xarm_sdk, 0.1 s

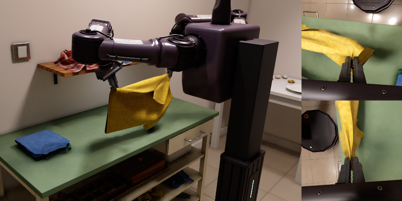R 445 -200 1092, 1 24 -97, 100 0 1, 4. L 446 181 1092, 0 -40 -92, 0 92 -40, 4. Base. Camera -550 1043 1492, 63 -70 -33, -73 -68 4
right.set_servo_cartesian([445.1, -200.2, 1091.7, 179.7, -13.8, 90.0])
right.set_gripper_position(30)
left.set_servo_cartesian([445.7, 181.1, 1092.0, -156.4, -0.1, -179.9])
left.set_gripper_position(29)
base.move(0.0, 0.0, 0.0)

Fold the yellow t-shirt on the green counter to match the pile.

right.set_servo_cartesian([428.5, -199.9, 1102.5, 179.8, -14.2, 90.0])
right.set_gripper_position(6)
left.set_servo_cartesian([429.1, 181.1, 1103.7, -155.7, -0.1, -180.0])
left.set_gripper_position(21)
base.move(0.0, 0.1, 0.0)
